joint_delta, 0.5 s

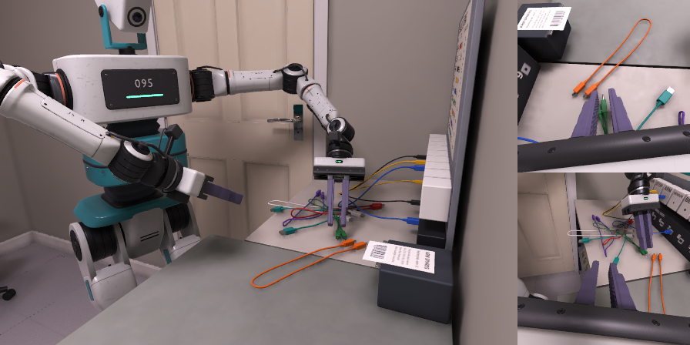R joints 107 29 -135 106 24 20 -120, 425 57 928, 0 87 -50, 100 0 0, 19. L joints 97 56 -125 84 -41 32 117, 576 257 845, 35 -55 -76, -84 -54 0, 19. Torso joints 350. Base. Camera 1013 -391 1193, -71 64 -27, 68 73 -4

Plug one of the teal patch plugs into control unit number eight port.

R495500501498499499497500 L495404497445371547665493 T502 B500500500
